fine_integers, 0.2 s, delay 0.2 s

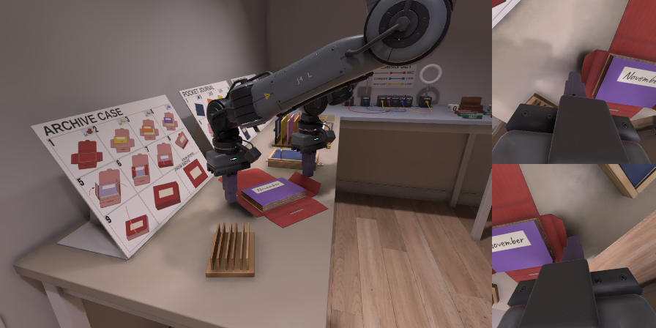R 156 -111 40, -1 0 -100, -87 -50 1, 0. L 385 21 41, 1 0 -100, -87 -50 -1, 0. Base. Camera 351 628 365, -1 -93 -37, -100 3 -4
15631,-11091,3985,27138,-15752,-93,0,38471,2057,4064,-27162,15689,-56,0,0,0,0

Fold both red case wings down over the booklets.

15335,-11378,4457,27300,-15849,73,4000,37440,2307,4599,-27720,15998,473,138,11,-1,1
